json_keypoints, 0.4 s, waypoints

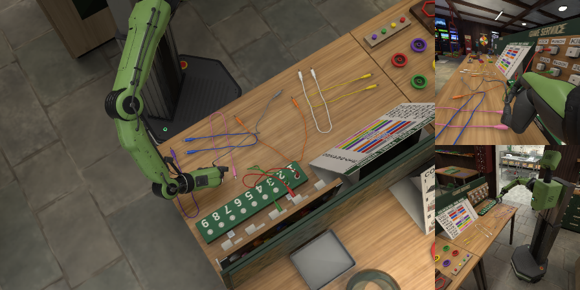R 303 -540 911, 15 53 -83, 96 13 25, 1, tips 18 35 106, 19 57 108, 7 45 63, -10 43 56. Base. Camera 509 -1041 2512, -13 34 -93, 98 21 -6
{"arm": {"points": [285.1, -603.4, 1011.4, 292.6, -541.0, 908.7, 312.7, -538.1, 914.0], "thumb": [17.7, 35.3, 106.3], "index": [19.2, 57.3, 108.0], "middle": [6.6, 45.4, 62.7], "ring": [-10.4, 42.9, 55.6]}, "base": [0.0, 0.0, 0.000]}

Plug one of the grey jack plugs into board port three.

{"arm": {"points": [250.7, -660.6, 1019.7, 253.1, -572.9, 937.3, 273.0, -575.4, 937.6], "thumb": [18.6, 40.7, 102.9], "index": [19.6, 50.8, 104.6], "middle": [6.6, 45.0, 62.7], "ring": [-10.4, 42.9, 55.5]}}
